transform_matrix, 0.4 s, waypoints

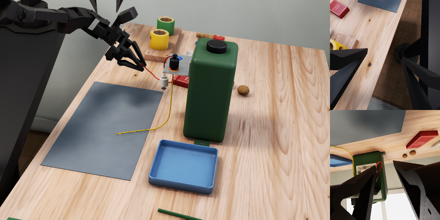R 489 -84 108, 81 -19 -56, 18 98 -8, 33. L 362 255 141, 11 -59 -80, -98 6 -17, 66. Camera 474 -1377 743, 6 85 -52, 100 -2 8
right matrix: -0.563 0.177 0.807 0.489 0.035 0.981 -0.191 -0.084 -0.826 -0.079 -0.558 0.108; gripper: 0.033
left matrix: -0.148 -0.983 0.108 0.362 -0.807 0.057 -0.587 0.255 0.571 -0.174 -0.802 0.141; gripper: 0.066

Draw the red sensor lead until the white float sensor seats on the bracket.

right matrix: -0.292 0.497 0.818 0.514 0.108 0.866 -0.488 -0.106 -0.950 -0.054 -0.306 0.146; gripper: 0.030
left matrix: -0.148 -0.983 0.109 0.362 -0.808 0.056 -0.586 0.255 0.570 -0.175 -0.803 0.141
